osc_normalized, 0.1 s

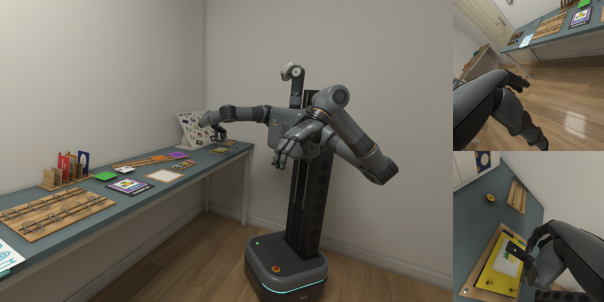R 284 -522 872, -11 20 -97, -86 -51 -1, 6, tips 17 29 108, 25 59 109, 6 45 66, -13 42 58. L 386 469 1045, 0 0 -100, -100 0 0, 96, tips 17 13 122, 29 -106 123, 6 -107 125, -18 -107 121. Base. Camera 814 1023 1257, -34 -90 -27, -94 34 3

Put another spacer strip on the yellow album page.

[0.036, 0.042, -0.055, 0.003, 0.024, -0.026, 1.00, 0.000, 0.000, 0.000, 0.000, 0.000, 0.000, 0.000, 0.000, 0.000, 0.000, 0.000, 0.000, 0.000, 0.000, 0.000, 0.000, 0.000, 0.000, -1.00, 0.000, 0.000, 0.000, 0.000, 0.000, 0.000, 0.000, 0.000, 0.000, 0.000, 0.000, 0.000, 0.000, 0.000, 0.000]
